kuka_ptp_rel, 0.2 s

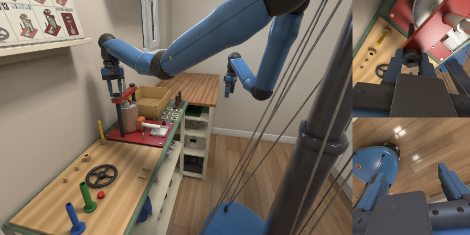R joints 46 1 113 0 -115 -46, 323 -467 142, 0 0 -100, 0 -100 0, 94. L joints -7 51 54 0 -106 -34, 698 143 256, 0 0 -100, -65 -76 0, 32. Torso joints 803. Base. Camera 27 688 557, 46 -75 -47, -85 -53 1

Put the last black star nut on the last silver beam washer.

L: PTP_REL {A1 -0.02, A2 -0.02, A3 0.02, A4 0.01, A5 0.01, A6 -24.89}
L: GRIP(0.4)
